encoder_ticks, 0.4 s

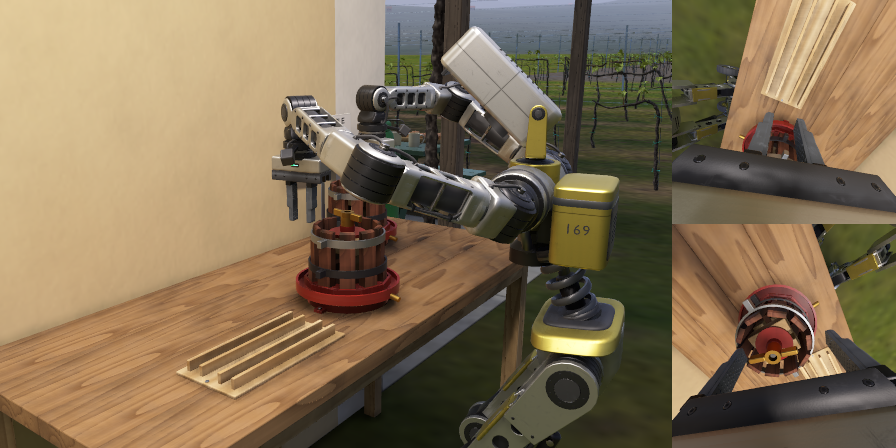R joints 123 10 -98 83 -58 92 7, 411 13 278, 1 0 -100, -89 45 -1, 110. L joints 123 54 -102 93 -70 104 -51, 440 290 272, 0 0 -100, 100 0 0, 30. Torso joints 350. Base. Camera -215 1405 598, 44 -86 -26, -89 -46 -1
3451,2160,928,2987,1391,3094,2133,110,3444,2662,892,3103,1250,3231,1470,30,350,0,0,2048

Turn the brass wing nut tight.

3503,2267,968,3186,1436,3091,2233,110,3444,2662,891,3103,1250,3231,1470,30,350,0,0,2048
